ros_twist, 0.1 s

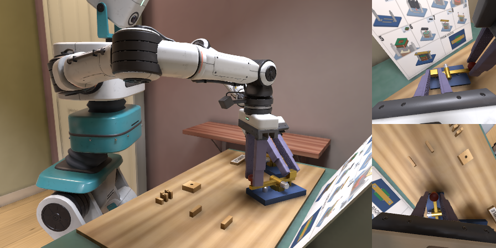R 523 -245 73, 1 0 -100, -30 95 0, 37. L 624 -174 72, 41 -64 -65, -84 -54 0, 24. Base. Camera 444 -926 359, -13 97 -22, 99 14 0

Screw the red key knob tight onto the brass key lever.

right_twist: {linear: {x: 0.000, y: 0.000, z: 0.000}, angular: {x: 0.00, y: 0.00, z: -0.65}}
right_gripper: {position: 0.022}
left_twist: {linear: {x: 0.000, y: 0.000, z: 0.000}, angular: {x: 0.00, y: 0.00, z: 0.00}}
left_gripper: {position: 0.000}
cmd_vel: {linear: {x: 0.000, y: 0.000}, angular: {z: 0.00}}
